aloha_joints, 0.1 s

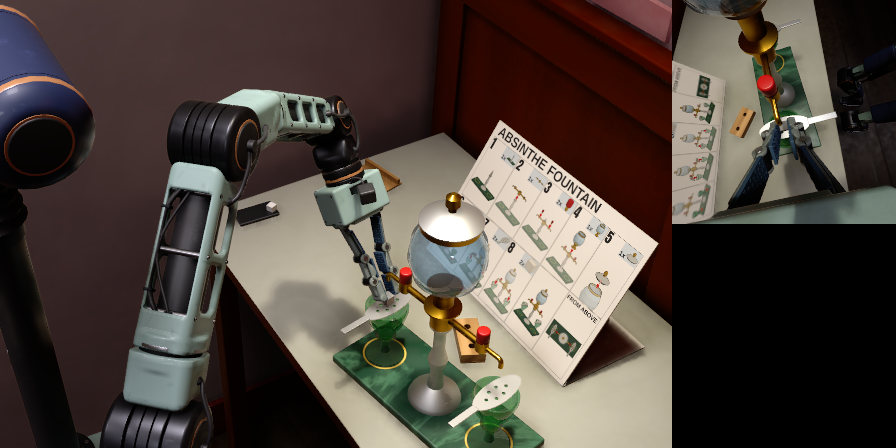R joints -52 38 -9 85 -23 75 128, 460 259 164, 14 -51 -85, -96 -27 0, 14. Torso joints 282. Base. Camera -74 -752 1222, 32 71 -63, 91 -41 0
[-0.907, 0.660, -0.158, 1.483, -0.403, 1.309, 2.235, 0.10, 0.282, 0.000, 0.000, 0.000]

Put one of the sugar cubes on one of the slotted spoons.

[-0.915, 0.665, -0.161, 1.487, -0.407, 1.303, 2.248, 0.08, 0.282, 0.000, 0.000, 0.000]
